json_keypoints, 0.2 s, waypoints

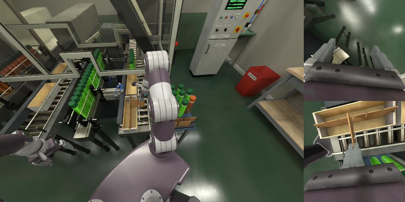R 415 -351 279, 20 27 -94, 78 -63 -1, 2. L 412 213 309, 0 0 -100, 0 100 0, 94. Base. Head -45 52. Camera -4 -54 907, 43 -43 -79, -71 -71 0
{"right": {"points": [390.4, -383.0, 392.4, 406.5, -343.8, 279.5, 423.2, -357.4, 279.3]}, "left": {"points": [411.9, 213.3, 429.1, 411.7, 270.4, 309.2, 411.7, 156.4, 309.1]}, "base": [0.0, 0.0, 0.000], "head": [-0.785, 0.907]}

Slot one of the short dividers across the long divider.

{"right": {"points": [444.8, -386.1, 391.9, 462.9, -347.4, 279.3, 478.4, -360.0, 279.2]}, "left": {"points": [411.8, 213.5, 429.2, 411.6, 270.4, 309.2, 411.6, 156.4, 309.2]}, "base": [0.1, 0.1, 0.001]}
